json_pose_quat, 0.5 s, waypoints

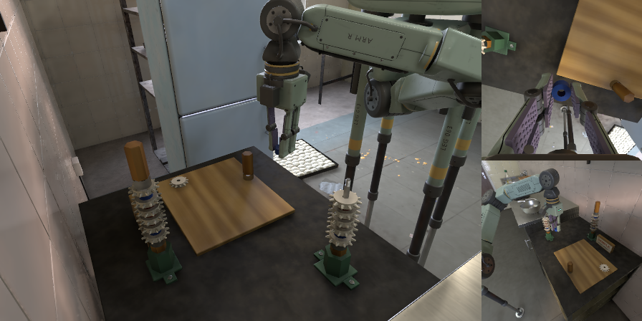R 645 -42 207, 0 -1 -100, 7 -100 1, 23. Base. Camera 1101 343 525, -57 -64 -51, -73 69 -5
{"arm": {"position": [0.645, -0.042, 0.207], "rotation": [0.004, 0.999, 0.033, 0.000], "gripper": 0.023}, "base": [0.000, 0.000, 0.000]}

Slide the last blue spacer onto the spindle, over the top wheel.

{"arm": {"position": [0.677, 0.107, 0.253], "rotation": [0.000, 0.999, 0.033, 0.000], "gripper": 0.019}}
